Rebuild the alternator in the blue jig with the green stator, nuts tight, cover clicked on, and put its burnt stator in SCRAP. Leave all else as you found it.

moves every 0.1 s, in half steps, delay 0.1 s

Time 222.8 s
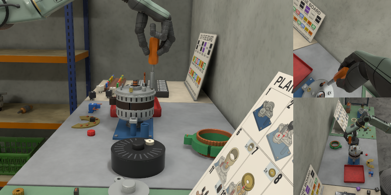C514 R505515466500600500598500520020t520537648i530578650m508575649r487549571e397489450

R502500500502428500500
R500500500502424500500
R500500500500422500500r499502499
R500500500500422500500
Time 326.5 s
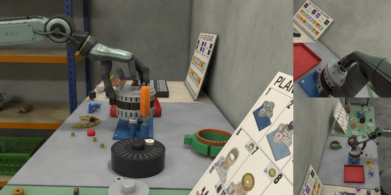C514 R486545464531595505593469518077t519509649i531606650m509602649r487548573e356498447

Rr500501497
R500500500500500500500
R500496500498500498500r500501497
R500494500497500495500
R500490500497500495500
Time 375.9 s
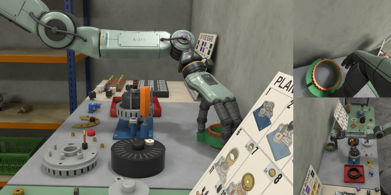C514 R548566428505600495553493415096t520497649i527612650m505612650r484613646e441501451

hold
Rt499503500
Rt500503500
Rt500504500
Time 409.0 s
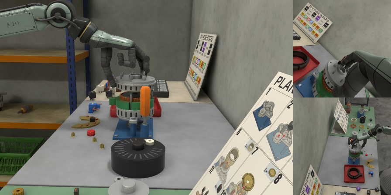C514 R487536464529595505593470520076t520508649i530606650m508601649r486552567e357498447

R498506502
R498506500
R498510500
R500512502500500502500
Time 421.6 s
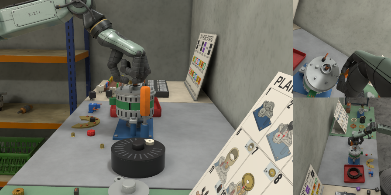C514 R489540453505600499598495480000t523542629i524568631m508553579r486551570e371497448

R500512500
hold
hold
hold
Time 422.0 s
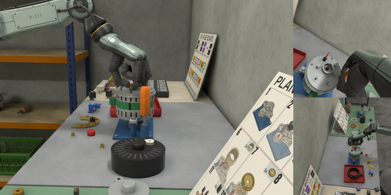C514 R490543453505600499598495481000t523542629i524568631m508553579r486551570e371497448

hold
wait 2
R498504502
R496510501
R496512501
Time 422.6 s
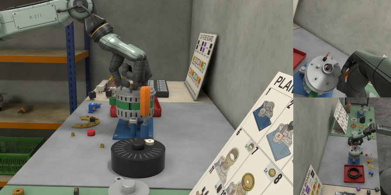C514 R490543453505600499598495481000t523542629i524568631m508553579r486551570e371497448

R498508500
R500504502
R502502502
R502502500
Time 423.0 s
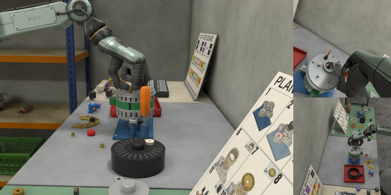C514 R489545453505600499598495481000t523542629i524568631m508553579r486551570e370497448

R502502498
R501502496
R499502496
R496502499
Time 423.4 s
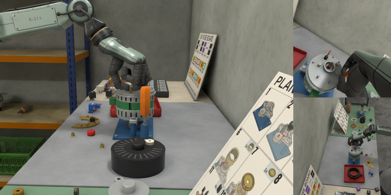C514 R489545453505600499598495481000t523542629i524568631m508553579r486551570e371497448

R496500501i501497499m500500501r500500501
R497500504
R499500504
R500502502i500496498
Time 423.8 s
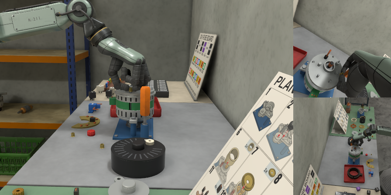C514 R489545453505600499598495480000t523543629i525569631m508553580r486551571e370497448

R500504500
hold
Ri501496498
R500498500
R500492500
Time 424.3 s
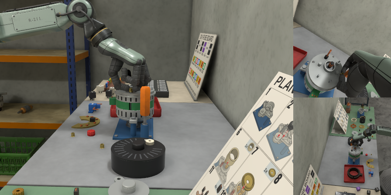C514 R489546453505600499598495480000t523543628i524569631m508553580r486551571e370497448

R500488500
R500486500
R500488500
Rt500502499
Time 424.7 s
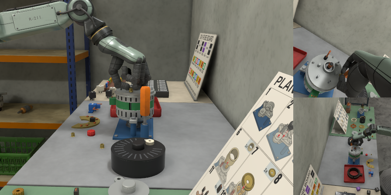C514 R489544453505600499598495481000t523544628i525567631m508553580r486551571e371497448

Rt500502499
Ri500499500
Rt500501500
Rt500499500i500502500m500500502r500499502
Rt500495501i499507501m500498505r500498505
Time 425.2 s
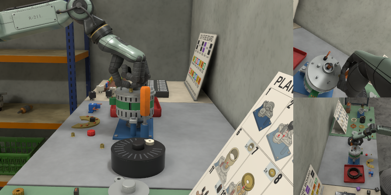C514 R489543453505600499598495481000t523546628i525565629m508553580r486550571e371497448

Rt499492501i498510501m500500504r500499507
Rm500500503r500499506
Rm500500503
Rm500500503
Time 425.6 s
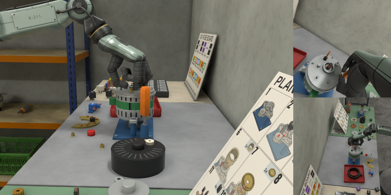C514 R489543453505600499598495481006t522539628i524574630m508553585r487548579e371497448

Rm500500503
Rm500500503
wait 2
R500492500
R498484502
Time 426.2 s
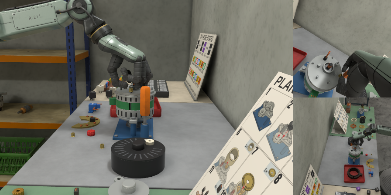C514 R489543453505600499598495481007t522538629i524575631m508552589r487548579e371497448

R496482501500496500500
R488488498500490500500
R476494495500480500500
R464498495500470500500
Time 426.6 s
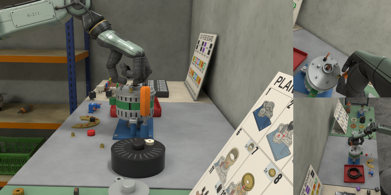C514 R488540453505600499599495484007t522538629i524575631m508552589r487548579e370497448

R460502494500466500500
R460506496500464500500
R462514497500464500500
R466518496500466500500
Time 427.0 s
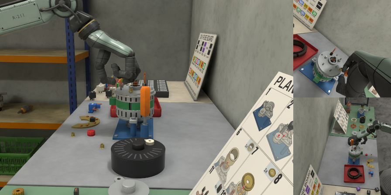C514 R480541452505600500599495509007t522538629i524575631m508552589r487548579e362498446

R469526494500466502500
R473530495500464502500
R472532497502464500500
R472532497502464500500
